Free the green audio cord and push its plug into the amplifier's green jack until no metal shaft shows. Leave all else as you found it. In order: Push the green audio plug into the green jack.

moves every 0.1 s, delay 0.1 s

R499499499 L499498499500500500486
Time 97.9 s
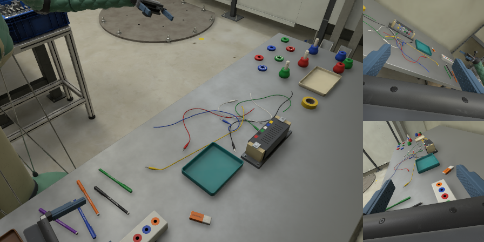C544 R451649321576513564563513423110e290671309 L474629542553507416425459449110e320639603

L501499497
L504501493501500500472
L510503486503500499500
L517506479504501499486
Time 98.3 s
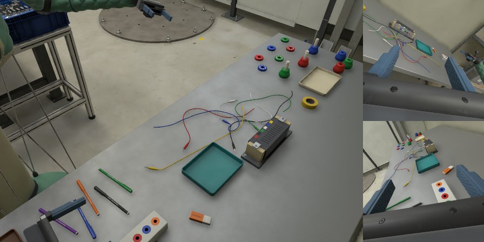C544 R451648321576513564563513423110e290671309 L476630540553508416425459449082e322639603

L524510472506501499500
L530512466507501499486
L533514462507501499500
L534514461508501499486
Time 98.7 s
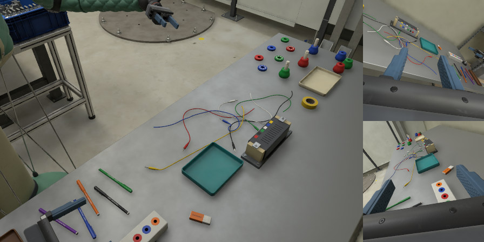C544 R452649321576513564563513423110e290671309 L487635528552514416423465447054e335638605

L534515460508501499500
L534514461508501499500
L534514461508501499500
L534514462508501499500
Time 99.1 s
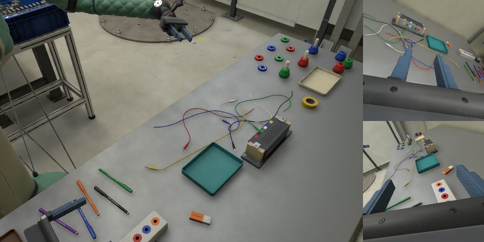C544 R452649321576513564563513423110e289671309 L503642511550522417421472445040e355637603

L534514461508501499500
L535515460508501499500
L535515460508501499500e548511471
L535515460508501499500e547512468
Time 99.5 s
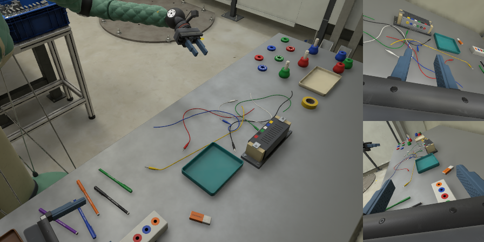C544 R451649321576513564563513423110e289671309 L518649495549531418420479444040e375639596

L535514460508501499500e546510466
L534513461508500499500e545508465
L535514461508500499500
L535515461508501499500
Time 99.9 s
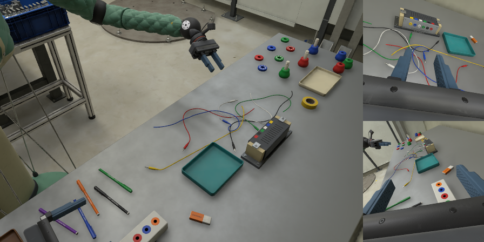C544 R452649321576513564563513423110e289671309 L533656478549539422419487443040e394643583

L535515461508501499500
L534514462508501499500
L533516464508501499500
L531518465507501499500
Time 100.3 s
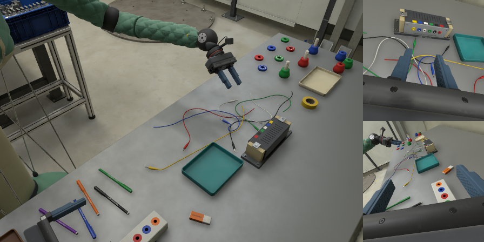C544 R452649321576513564563513423110e289671309 L549663462547547425417494444040e411645567

L527520468505500500500
L524523471504500500500
L520524476504500499500
L515525480
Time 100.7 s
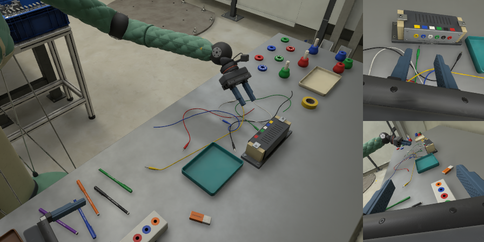C544 R451649321576513564563513423110e289671309 L561673449547552429417499445040e423645551

L510520487
L505516492
L502507498
hold
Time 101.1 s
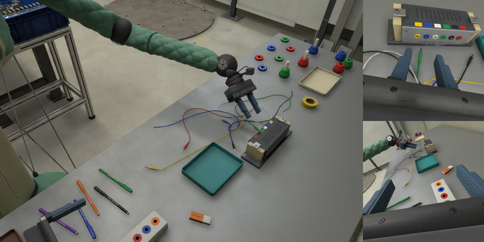C544 R451649321576513564563513423110e289671309 L565681443547553429417500445040e427646542

hold
L499498500
hold
hold
L499497502
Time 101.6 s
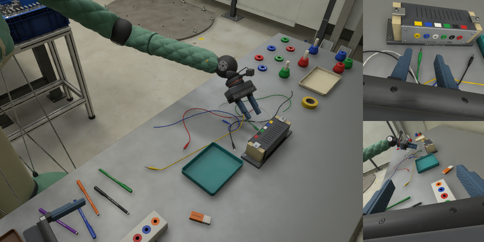C544 R451649321576513564563513423110e289671309 L565682443547553429417500444040e427647541

hold
hold
hold
L500501499500500500478
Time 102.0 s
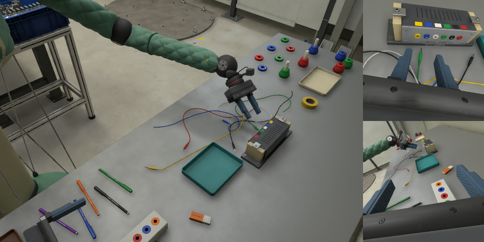C544 R451649321576513564563513423110e289671309 L565681443547553429417500444040e427646541

L501505496
L504510493
L507515491
L506517491501500500500
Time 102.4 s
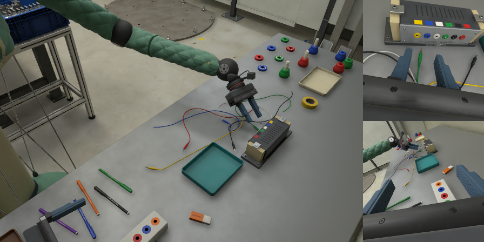C544 R451649321576513564563513423110e289671309 L567685441547553429417500444040e428647539

L504515494
L502511498
L500507499
hold
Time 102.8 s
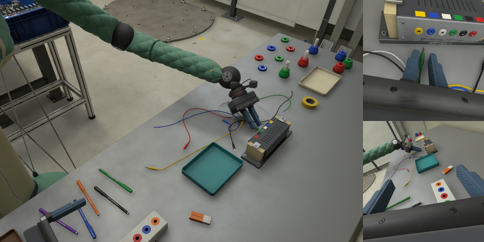C544 R451649321576513564563513423110e289671309 L569692438547554430417500445018e430648533

hold
L500498501500500500482
hold
hold
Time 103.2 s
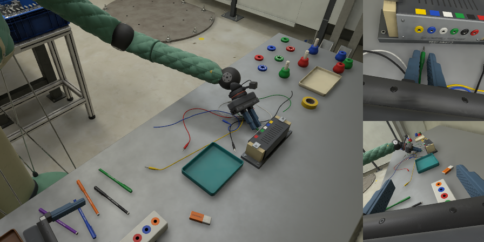C544 R451649321576513564563513423110e289671309 L569692438547554430417500445007e430648532

hold
L498498501
hold
hold
hold
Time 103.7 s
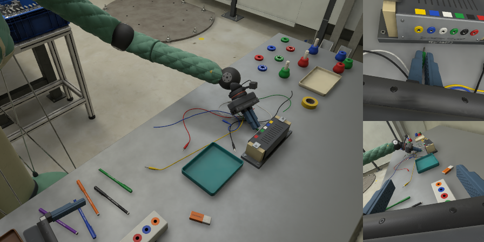C544 R451649321576513564563513423110e289671309 L569692438547554430417500445006e430648532

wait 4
L498494503
L497487504499499499500
L495476504
L493466503498499499500e499497508
L493455501498499499500e501495509
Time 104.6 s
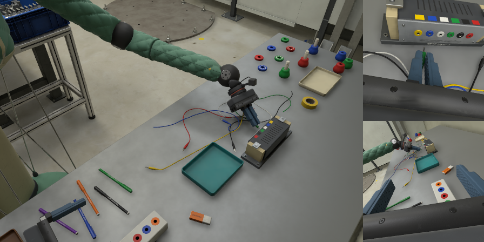C544 R451649321576513564563513423110e289671309 L568687439548553430417500444006e429648536

L493449497497498498500
L494442493497498498500
L495443492497498498500
L497443490
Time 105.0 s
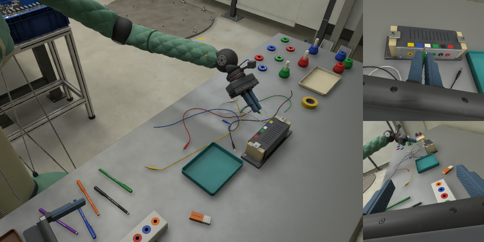C544 R451649321576513564563513423110e289671309 L565667438551549430419500441006e429645542

L499445489498499499500
L501443488498498498500
L502444488498498498500
L503444487498499499500
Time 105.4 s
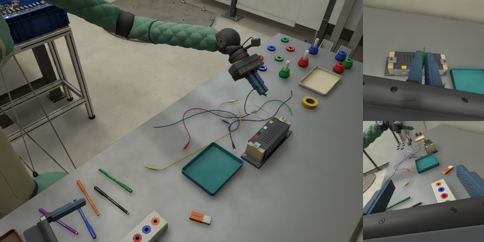C544 R451649321576513564563513423110e289671309 L565643433554546429420500439006e433639543

L503444486498499499500
L503444486498498499500
L502444486499498499500e518484482
L502444487499499499500
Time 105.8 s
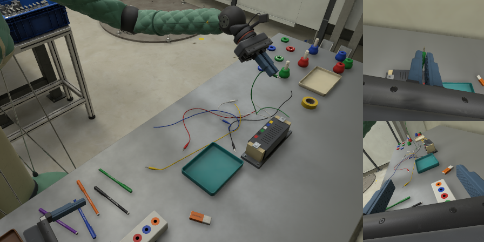C544 R451649321576513564563513423110e289671309 L567620426556543430422500438006e440632540

L503445487499499499500
L503445486498498498500
L503444486
L503444487498498499500
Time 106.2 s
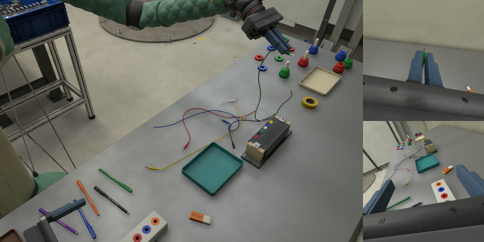C544 R451649321576513564563513423110e289670309 L569598420558541430423500436006e448624534

L502447489
L498454492499498499500
L495462498
L489478506499499499500
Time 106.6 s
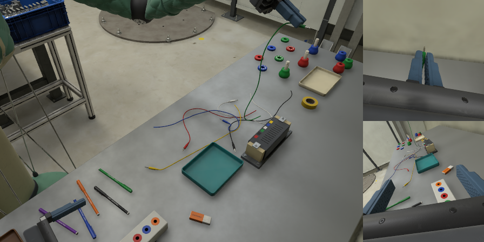C544 R451649321576513564563514423110e289670309 L570576415561540431425500434006e455614529

L484492515499499499500
L479509523500498500500
R499498502 L475520527
L472530531501499501500
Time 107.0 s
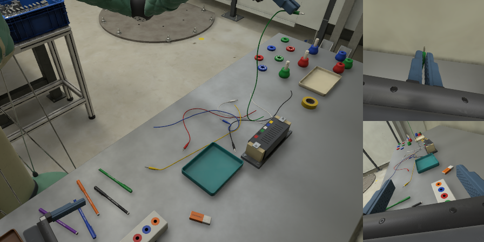C544 R451649321576513564563513423110e289670309 L564572420563539432426500432006e453615534

L472533532501499501500
L471536533501499502500
L471536533501499502500
L472538532501499501500
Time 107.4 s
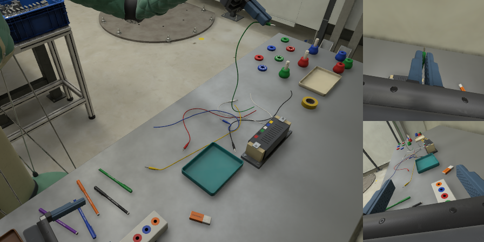C544 R451649321576513564563513423110e289670309 L552586432563541434428500431006e441624549

L475539529501499501500
L478545526502499502500
L483547521
R499499500 L489551514501499501500
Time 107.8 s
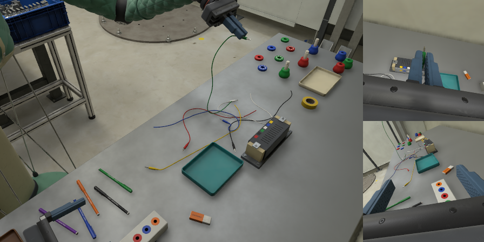C544 R451649321576513564563513423110e289670309 L541604445563543436429500430006e427632562

L494554509502499502500
L500554502502499502500
L504555497502499502500
L508553492502499502500
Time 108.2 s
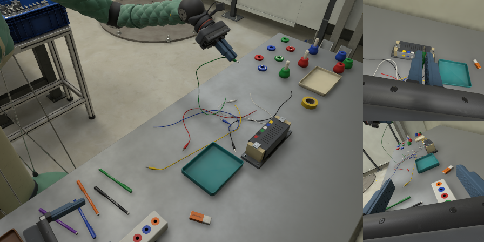C544 R451649321576513564563513423110e289670309 L539627449563546438430500429006e417640566

L510551491
L511551489501499501500
R499498501 L512552489502498501500
L512550489502498502500
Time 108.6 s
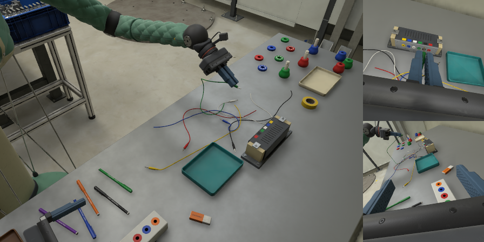C544 R451649321576513564563513423110e289670309 L544650445563549439430500428006e415647559

L512551489502499502500
L513545487
L514537487501499501500
L515530486
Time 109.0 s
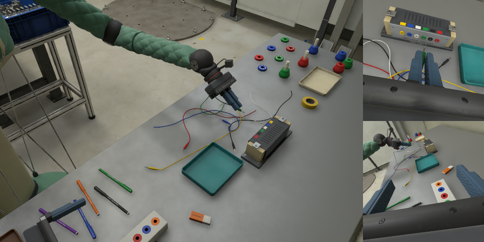C544 R451649321576513564563513423110e289670309 L549671439562552441431500427006e416653549

L515522486
L512513489
L508505492
L504500497
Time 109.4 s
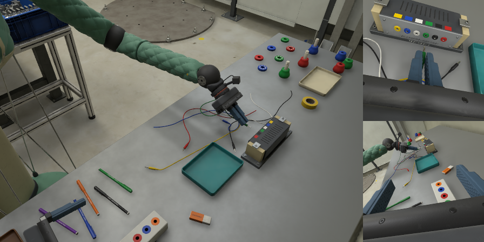C544 R451649321576513564563514423110e289670309 L556682433562553442432500427006e420654540

hold
hold
hold
L502499498
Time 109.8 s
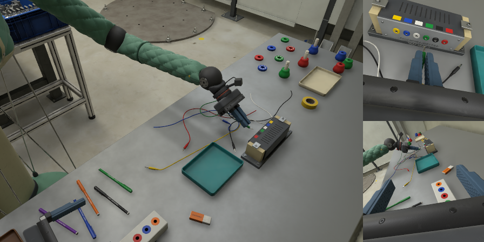C544 R451649321576513564563513423110e289670309 L557683432562553442432500427006e421654538

L505500494
L506499493
L506499493
L505499495
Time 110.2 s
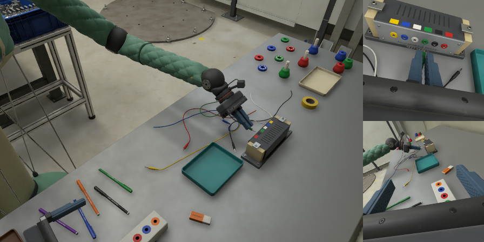C544 R451649321576513564563514423110e289670309 L560683429562553442432500427006e422654536

L504498496
L504497497
L503498497
L503498497
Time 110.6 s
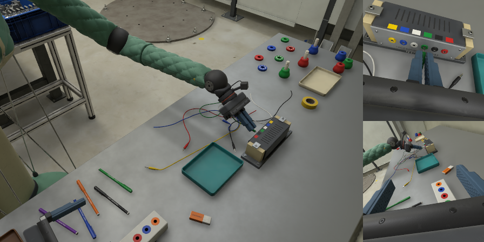C544 R451649321576513564563513423110e289670309 L562683427562553442432500427006e424653533

L504498496
L505498495
L504498496
L505498495
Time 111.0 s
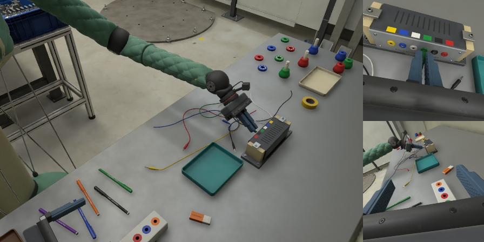C544 R451649321576513564563513423110e289670309 L563683426562553442432500427006e426652531

L506498494
R500499501
L503498497
hold
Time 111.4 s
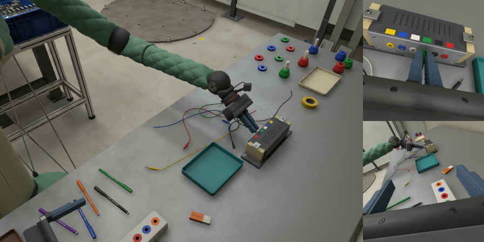C544 R451649321576513564563513423110e289670309 L564683426562554443432500427006e427652530

hold
L502498498
L501498499499500499520
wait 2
R498498501
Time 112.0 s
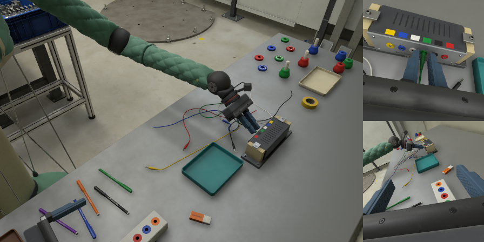C544 R452649321576513564563514423110e289670309 L564683425562553442432500427027e427652530

L497496502
L496493503
L494488505
L491479509
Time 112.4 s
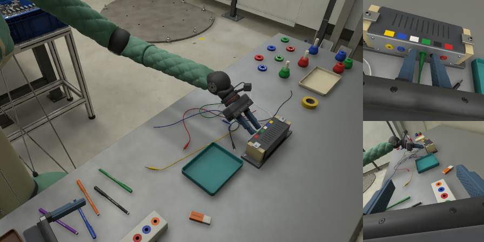C544 R451649321576513564563513423110e289670309 L564682425562553442432500427026e426652530

L487470513
L482462517
L479457519500500500500e496492527
L480460519
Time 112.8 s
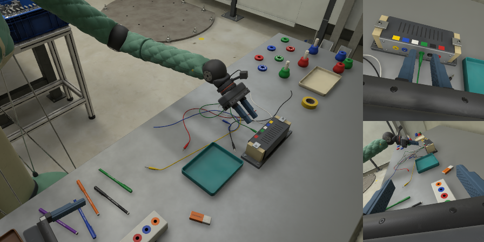C544 R451649321576513564563513423110e289670309 L559671430562553442432500427026e424651538

L484466516
L489477510
L493485506
L496493503
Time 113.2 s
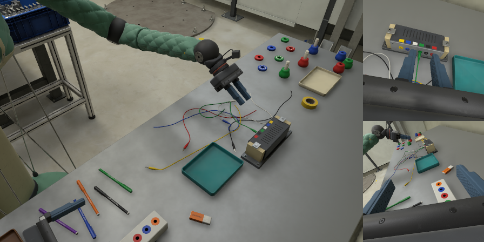C544 R451649321576513564563513423110e289671309 L552657436562553443432500426026e422649548

hold
hold
hold
L499498502
hold
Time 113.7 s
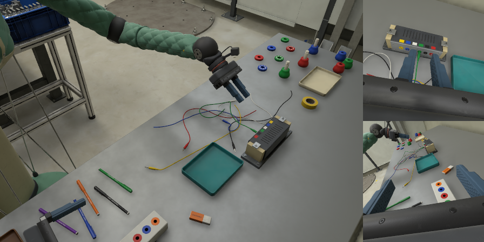C544 R451649321576513564563513423110e289671309 L551656437562553442432500427026e421648549

hold
hold
hold
hold
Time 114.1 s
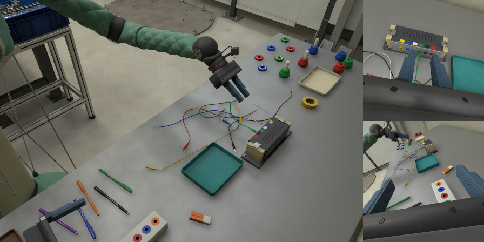C544 R451649321576513564563513423110e289671309 L551656437562553442432500427026e421648549

hold
hold
hold
hold
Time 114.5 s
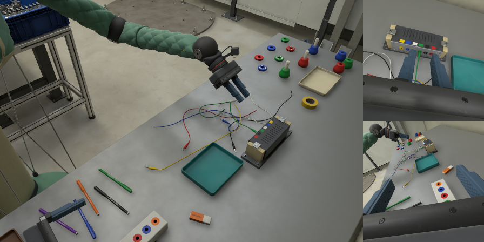C544 R451649321576513564563513423110e289671309 L551656437562553442432500427026e421648549

done
